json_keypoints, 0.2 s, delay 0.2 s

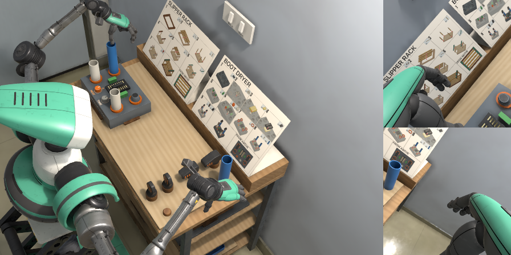R 431 -412 1105, 0 0 -100, 100 0 0, 96, tips 15 -12 123, 21 106 124, 4 106 125, -13 107 122, -28 104 102. L 512 424 1120, -1 -2 -100, -94 34 0, 67, tips 15 -6 125, 23 -88 126, 7 -88 126, -10 -41 65, -22 -40 59. Base. Camera -104 -943 2378, 38 51 -77, 84 -54 5
{"right": {"points": [431.7, -411.5, 1224.7, 373.2, -411.6, 1104.9, 489.2, -411.7, 1104.5], "thumb": [14.9, -12.0, 123.1], "index": [21.1, 105.6, 124.2], "middle": [4.0, 106.3, 125.3], "ring": [-12.5, 106.7, 121.6], "little": [-28.2, 104.4, 102.2]}, "left": {"points": [513.1, 427.0, 1240.2, 471.0, 438.9, 1120.2, 553.3, 409.3, 1120.2], "thumb": [15.3, -5.5, 124.7], "index": [23.4, -87.6, 125.7], "middle": [6.7, -88.2, 125.8], "ring": [-9.7, -40.8, 65.1], "little": [-21.7, -39.7, 58.6]}, "base": [0.0, 0.0, 0.000]}

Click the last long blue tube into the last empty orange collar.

{"right": {"points": [431.7, -411.8, 1224.5, 373.3, -411.8, 1104.8, 489.3, -411.9, 1104.3]}, "left": {"points": [517.7, 325.2, 1228.4, 474.9, 334.2, 1108.4, 557.1, 304.1, 1108.7], "thumb": [15.3, -5.7, 124.7], "index": [23.4, -87.8, 125.7], "middle": [6.7, -88.4, 125.8], "ring": [-9.7, -39.8, 66.0], "little": [-21.2, -39.3, 59.3]}, "base": [-0.1, 0.0, 0.000]}
